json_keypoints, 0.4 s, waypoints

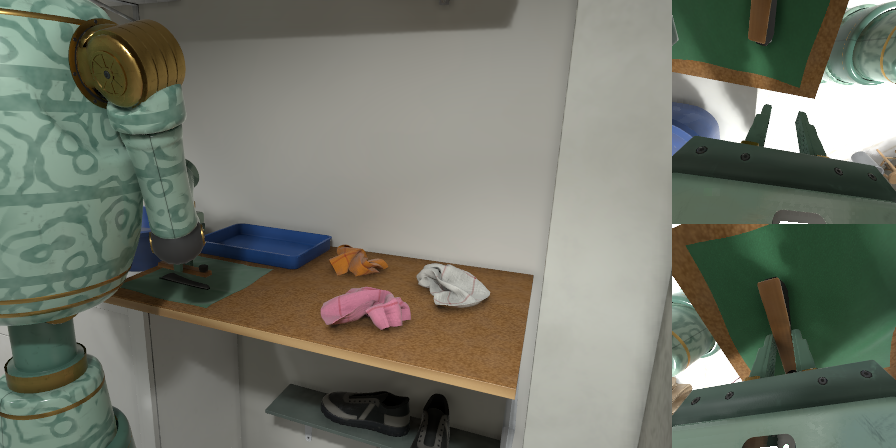R 358 6 50, 0 1 -100, 100 -2 0, 23. L 300 157 113, 0 -1 -100, -100 0 0, 35. Base. Camera -486 -799 440, 87 42 -25, 43 -90 1
{"right": {"points": [357.9, 5.5, 169.7, 336.1, 7.0, 49.7, 379.4, 5.9, 49.6]}, "left": {"points": [300.3, 157.5, 233.0, 272.7, 156.8, 113.0, 327.6, 156.8, 112.9]}, "base": [0.0, 0.0, 0.000]}

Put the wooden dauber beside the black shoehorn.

{"right": {"points": [356.2, 7.9, 169.7, 336.0, 8.6, 49.7, 376.4, 8.7, 49.7]}, "left": {"points": [300.2, 157.1, 233.1, 272.6, 156.5, 113.1, 327.5, 156.4, 113.0]}, "base": [0.2, 0.2, 0.000]}
